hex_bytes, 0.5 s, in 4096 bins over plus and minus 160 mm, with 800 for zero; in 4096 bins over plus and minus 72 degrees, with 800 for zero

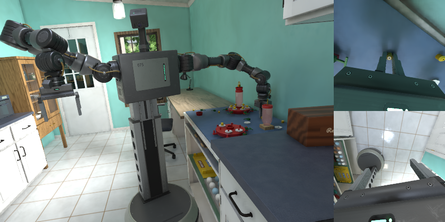R -432 171 740, 0 100 0, -90 0 -44, 110. L 649 455 1331, 0 100 0, 39 0 -92, 16. Base. Camera 481, -2 25 97, 100 10 0

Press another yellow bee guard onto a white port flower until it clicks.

80080080080080080000076084261B8018017BFFF3800800800
